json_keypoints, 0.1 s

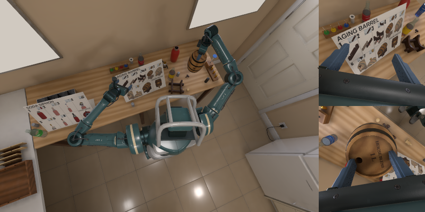R 506 -351 485, -1 -1 -100, -79 61 0, 69. L 452 210 379, 62 -44 -65, -57 -82 0, 91. Base. Camera -46 156 1380, 27 -14 -95, -25 -96 7
{"right": {"points": [507.2, -349.5, 604.8, 540.8, -378.2, 484.7, 470.6, -323.5, 484.9]}, "left": {"points": [376.8, 263.4, 456.5, 419.9, 165.3, 379.2, 483.4, 255.7, 378.9]}, "base": [0.0, 0.0, 0.000]}

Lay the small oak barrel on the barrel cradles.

{"right": {"points": [506.5, -349.7, 606.9, 542.1, -379.8, 486.8, 468.2, -322.2, 487.0]}, "left": {"points": [376.2, 263.1, 456.8, 419.4, 165.1, 379.5, 482.9, 255.5, 379.3]}, "base": [1.4, -6.2, -0.017]}
